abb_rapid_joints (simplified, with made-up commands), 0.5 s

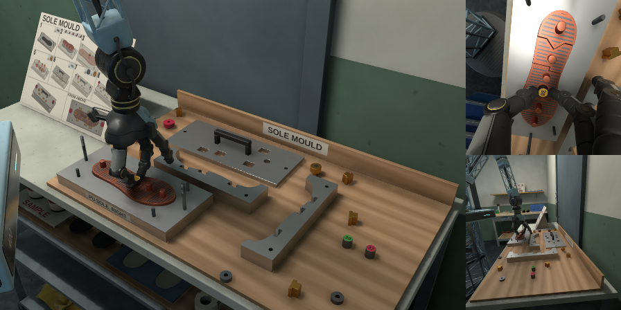R joints -52 34 -11 135 30 13 -32, 388 301 72, 0 1 -100, 70 72 1, 16, tips 0 -21 175, 30 99 175, 0 18 178, -30 97 176. Torso joints 599. Base. Camera 314 -640 729, 26 79 -55, 95 -32 0
MoveAbsJ [-51.7,33.8,-10.5,135.3,29.9,12.8,-32.1], v10, fine, tool0;
g_MoveTo 16.2;
Set_thumb [0.0,-21.2,175.4];
Set_index [30.3,99.2,174.6];
Set_middle [0.0,18.3,178.2];
Set_ring [-30.3,97.2,175.7];
Set_torso [598.9];
Set_base [0.0,0.0,0.0];

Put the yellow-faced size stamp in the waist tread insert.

MoveAbsJ [-52.8,32.5,-11.7,135.5,29.3,14.0,-31.4], v20, fine, tool0;
g_MoveTo 27.3;
Set_thumb [0.0,-27.7,175.2];
Set_index [30.3,101.8,173.6];
Set_middle [0.0,23.4,177.7];
Set_ring [-30.3,98.5,174.8];
Set_base [-0.1,0.0,0.0];
